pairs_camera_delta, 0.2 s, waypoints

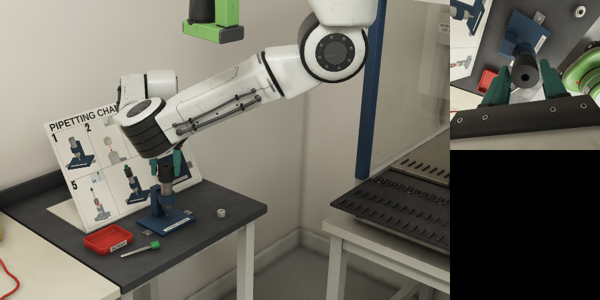R -151 50 1601, 0 92 40, 100 2 -6, 48. Base. Camera 840, 0 -92 -40

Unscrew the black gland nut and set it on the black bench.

position x=+0 y=+0 z=+1 rotation rx=+0.0 ry=+17.2 rz=+7.4 grip=+1 | base forward=+0 left=+0 turn_left=+0.0
